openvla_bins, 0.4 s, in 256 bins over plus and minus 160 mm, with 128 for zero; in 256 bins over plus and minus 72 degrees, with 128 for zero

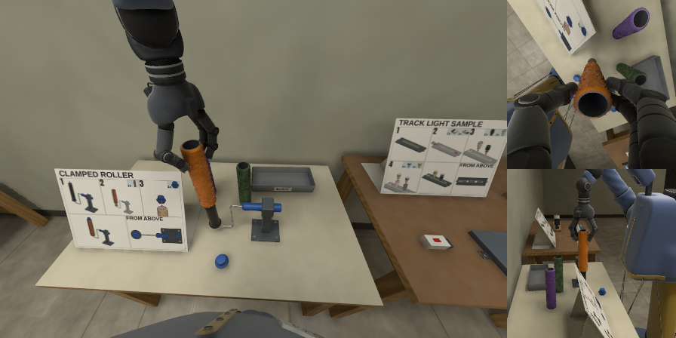R -149 -30 423, 0 73 69, 56 -57 60, 47, tips 0 -35 176, 15 34 177, -15 35 178. Camera 1387, 0 -72 -69

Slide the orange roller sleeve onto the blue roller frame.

128 175 172 128 128 128 53 128 128 128 128 128 128 128 128 128
